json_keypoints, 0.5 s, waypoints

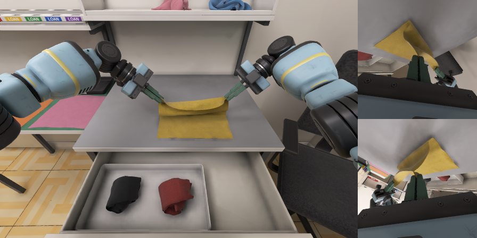R 698 -183 227, -14 69 -71, -60 -63 -50, 2. L 693 73 222, -1 -70 -71, 71 -50 49, 2. Base. Head 0 42. Camera 241 0 528, 74 0 -67, 0 -100 0
{"right": {"points": [714.2, -266.0, 312.0, 704.5, -175.8, 232.8, 691.4, -189.5, 221.7]}, "left": {"points": [693.6, 157.8, 306.8, 700.3, 67.7, 227.1, 684.7, 78.8, 216.3]}, "base": [0.0, 0.0, 0.000], "head": [0.002, 0.732]}

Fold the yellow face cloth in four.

{"right": {"points": [711.2, -265.5, 321.9, 709.3, -175.5, 241.9, 695.6, -189.3, 229.9]}, "left": {"points": [692.8, 156.4, 316.6, 704.0, 68.3, 235.2, 690.0, 78.3, 224.9]}}
